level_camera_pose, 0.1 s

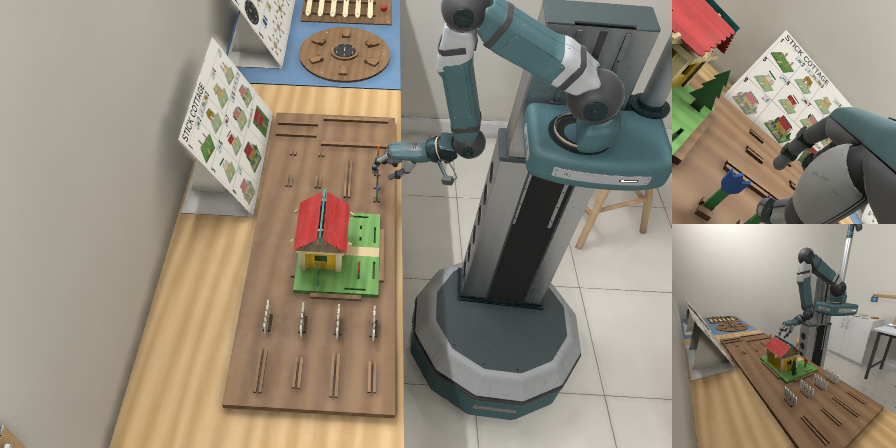R 139 1156 1155, -42 90 13, -88 -44 19, 14, tips 15 29 124, 21 76 126, 5 40 64. Base. Camera 1258, 1 76 65, 100 -1 0
R535789539458590513412456519014t500500500i500500500m500500500 B500500500

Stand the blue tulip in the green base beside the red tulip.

Rt500501500
